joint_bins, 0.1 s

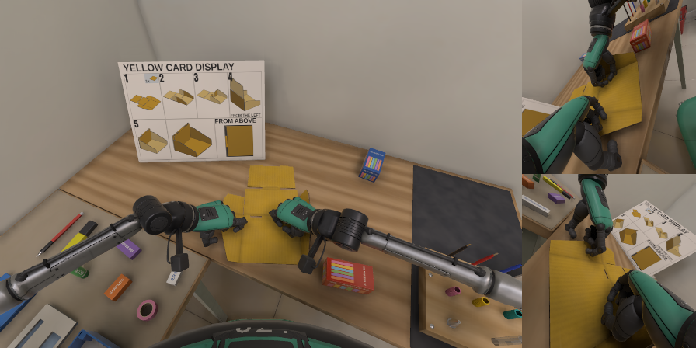R joints 23 50 -63 114 22 -32 23, 374 -57 0, 15 13 -98, 67 72 20, 0, tips 18 38 106, 19 56 108, 6 43 74, -10 40 66, -22 39 60. L joints 12 50 -45 115 56 -45 -22, 345 91 7, 3 -7 -100, -44 89 -8, 26, tips 16 -18 106, 16 -75 108, 6 -43 75, -10 -40 66, -21 -39 60. Torso joints 344. Base. Head 0 49. Camera 92 1 575, 63 0 -78, 0 -100 0

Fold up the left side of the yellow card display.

128 128 128 128 128 128 128 10 128 128 128 128 128 128 128 128 128 128 128 128 128 128 128 126 129 128 126 138 138 118 69 128 128 128 128 128 128 128 128 128 128 128 128 128 128 128 128 128 128 128 128 128
